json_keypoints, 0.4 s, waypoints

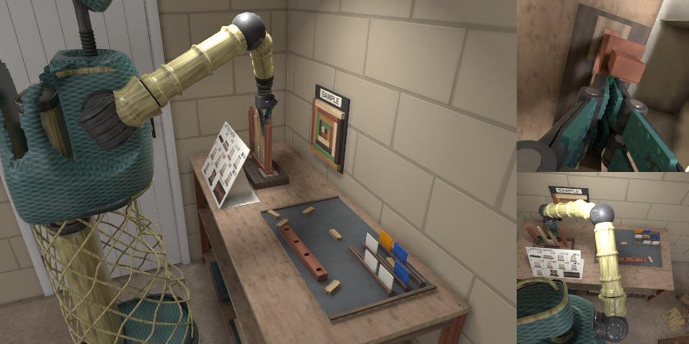R 737 228 1092, 0 0 -100, -100 3 0, 2. Base. Camera 125 -1334 1670, 31 84 -44, 94 -35 -2
{"arm": {"points": [737.5, 227.9, 1212.2, 748.5, 228.0, 1092.2, 726.1, 228.6, 1092.2]}, "base": [0.0, 0.0, 0.000]}

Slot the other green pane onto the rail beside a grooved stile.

{"arm": {"points": [737.1, 227.7, 1166.2, 747.3, 228.0, 1046.2, 727.3, 228.7, 1046.2]}, "base": [0.1, 0.0, 0.001]}
